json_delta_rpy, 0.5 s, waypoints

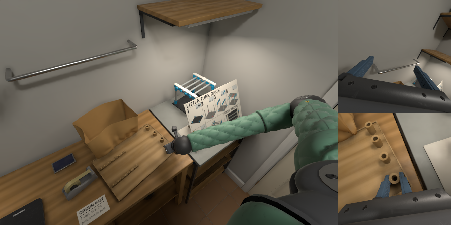R 604 -222 30, 58 8 -81, 14 -99 0, 25. L 620 333 679, 91 -40 -7, -39 -92 6, 110. Base. Head -22 45. Camera 135 -28 811, 66 -26 -71, -37 -93 0

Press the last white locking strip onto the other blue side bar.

{"right": {"position": {"x": -12.8, "y": -5.8, "z": -0.1}, "rotation": {"roll": 0.0, "pitch": -0.2, "yaw": -1.7}, "grip": 0.01}, "left": {"position": {"x": -0.2, "y": -0.1, "z": 0.1}, "rotation": {"roll": 0.1, "pitch": 0.1, "yaw": 0.0}}, "base": {"forward": 0.1, "left": -0.1, "turn_left": 0.0}, "head": {"pan": 0.1, "tilt": 0.0}}
